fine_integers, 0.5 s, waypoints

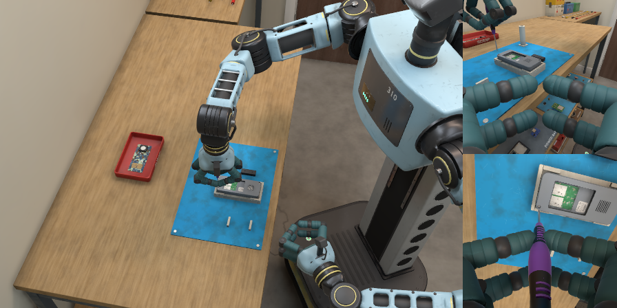R 509 -27 87, 0 3 -100, -96 27 1, 3, tips 18 -10 107, 19 9 107, -19 5 109, -19 -4 109. L 375 142 76, 11 -99 -12, -99 -11 0, 3, tips 19 10 109, 19 -10 109, -19 -10 109, -19 10 109. Base. Camera 707 680 1135, -19 -59 -79, -95 31 0
50912,-2741,8690,-18832,24962,395,288,1824,-974,10704,1857,934,10737,-1857,485,10871,-1857,-444,10887,37497,14181,7614,13824,-12341,12327,343,1856,1000,10935,1857,-963,10872,-1857,-966,10885,-1857,1017,10878,0,0,0

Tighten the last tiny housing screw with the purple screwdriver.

50811,-2913,7640,-18813,24976,401,0,1771,22,9962,2757,-563,9350,-1857,-1311,9224,-1857,1362,9161,37514,14173,7600,13829,-12341,12321,326,1856,973,10885,1857,-978,10885,-1857,-976,10853,-1857,961,10863,-4,1,0
